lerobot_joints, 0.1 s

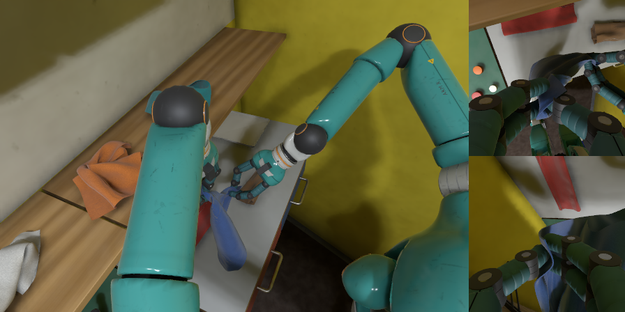R joints 125 71 -114 128 53 -32 -56, 496 -87 1078, 62 44 -65, -79 37 -50, 0, tips 0 -6 146, 12 5 148, -12 4 148. L joints 120 45 -73 77 -69 94 -41, 493 29 1212, 13 -16 -98, -24 -96 12, 0, tips 0 3 146, 12 -6 147, -12 -5 147. Torso joints 482. Base. Camera 236 279 1659, 40 -58 -71, -86 -50 -7
{"right_j1.pos": 125.2, "right_j2.pos": 70.9, "right_j3.pos": -113.9, "right_j4.pos": 127.6, "right_j5.pos": 52.8, "right_j6.pos": -32.0, "right_j7.pos": -56.4, "right_grip.pos": 0, "right_thumb_x.pos": 0.0, "right_thumb_y.pos": -5.6, "right_thumb_z.pos": 145.9, "right_index_x.pos": 11.5, "right_index_y.pos": 4.6, "right_index_z.pos": 147.7, "right_middle_x.pos": -11.5, "right_middle_y.pos": 3.8, "right_middle_z.pos": 147.6, "left_j1.pos": 120.0, "left_j2.pos": 44.7, "left_j3.pos": -72.8, "left_j4.pos": 77.2, "left_j5.pos": -68.7, "left_j6.pos": 93.7, "left_j7.pos": -41.0, "left_grip.pos": 0, "left_thumb_x.pos": 0.0, "left_thumb_y.pos": 3.1, "left_thumb_z.pos": 146.1, "left_index_x.pos": 11.5, "left_index_y.pos": -5.6, "left_index_z.pos": 147.1, "left_middle_x.pos": -11.5, "left_middle_y.pos": -5.1, "left_middle_z.pos": 147.3, "t1.pos": 481.7, "forward.pos": 0.0, "left.pos": 0.0, "turn_left.pos": 0.0}

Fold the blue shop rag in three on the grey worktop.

{"right_j1.pos": 121.5, "right_j2.pos": 71.8, "right_j3.pos": -111.3, "right_j4.pos": 128.2, "right_j5.pos": 47.2, "right_j6.pos": -31.6, "right_j7.pos": -52.3, "right_grip.pos": 0, "right_thumb_x.pos": 0.0, "right_thumb_y.pos": 9.9, "right_thumb_z.pos": 138.7, "right_index_x.pos": 11.5, "right_index_y.pos": -7.3, "right_index_z.pos": 141.3, "right_middle_x.pos": -11.5, "right_middle_y.pos": -8.8, "right_middle_z.pos": 141.4, "left_j1.pos": 119.9, "left_j2.pos": 43.3, "left_j3.pos": -71.7, "left_j4.pos": 74.6, "left_j5.pos": -68.7, "left_j6.pos": 95.4, "left_j7.pos": -49.9, "left_grip.pos": 0, "left_thumb_x.pos": 0.0, "left_thumb_y.pos": -12.2, "left_thumb_z.pos": 137.6, "left_index_x.pos": 11.5, "left_index_y.pos": 6.6, "left_index_z.pos": 141.4, "left_middle_x.pos": -11.5, "left_middle_y.pos": 7.4, "left_middle_z.pos": 141.2, "t1.pos": 481.8, "forward.pos": 0.0, "left.pos": 0.0, "turn_left.pos": 0.0}
